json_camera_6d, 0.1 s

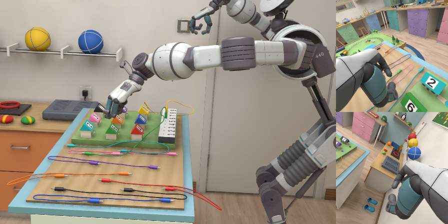R 183 -449 2561, -4 96 28, -99 -7 9, 8, tips 24 38 133, 27 78 136, 8 54 93. L -226 23 1800, -30 87 39, 40 -26 88, 8, tips 24 -38 134, 26 -78 135, 9 -54 93. Base. Camera 688, 5 -96 -28
{"right": {"position": [0.183, -0.449, 2.561], "rotation": [-0.101, 0.273, -0.957, -0.994, -0.067, 0.086], "gripper": 0.008, "thumb": [0.024, 0.038, 0.133], "index": [0.027, 0.078, 0.136], "middle": [0.008, 0.054, 0.093]}, "left": {"position": [-0.226, 0.023, 1.800], "rotation": [-0.864, -0.424, 0.271, 0.401, -0.256, 0.879], "gripper": 0.008, "thumb": [0.024, -0.038, 0.134], "index": [0.026, -0.078, 0.135], "middle": [0.009, -0.054, 0.093]}, "base": [0.000, 0.000, 0.000]}

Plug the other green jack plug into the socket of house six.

{"right": {"position": [0.183, -0.449, 2.561], "rotation": [-0.101, 0.273, -0.957, -0.994, -0.067, 0.086], "gripper": 0.008, "thumb": [0.024, 0.039, 0.133], "index": [0.027, 0.078, 0.136], "middle": [0.008, 0.054, 0.092]}, "left": {"position": [-0.244, 0.042, 1.784], "rotation": [-0.887, -0.448, 0.115, 0.258, -0.272, 0.927], "gripper": 0.008, "thumb": [0.024, -0.038, 0.134], "index": [0.027, -0.078, 0.135], "middle": [0.009, -0.054, 0.093]}, "base": [0.000, 0.000, 0.000]}
